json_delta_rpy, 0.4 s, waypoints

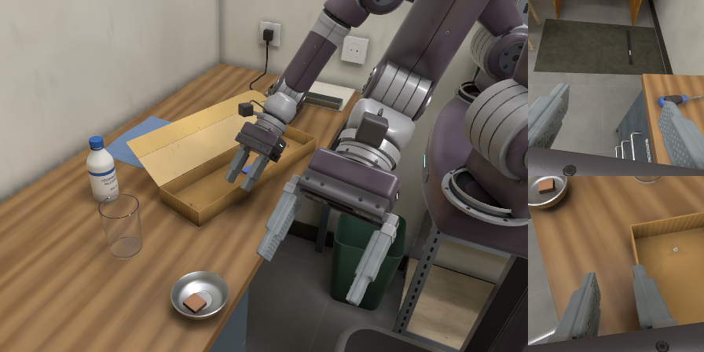R 501 95 87, 20 68 -71, 96 -28 0, 36. L 247 462 292, 14 78 -61, 98 -17 0, 93. Camera 188 767 615, 29 -77 -57, -92 -39 6

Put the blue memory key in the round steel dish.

{"right": {"position": {"x": 32.7, "y": -157.7, "z": 6.7}, "rotation": {"roll": -0.2, "pitch": 0.5, "yaw": -0.5}}, "left": {"position": {"x": -0.2, "y": -0.6, "z": 0.3}}}
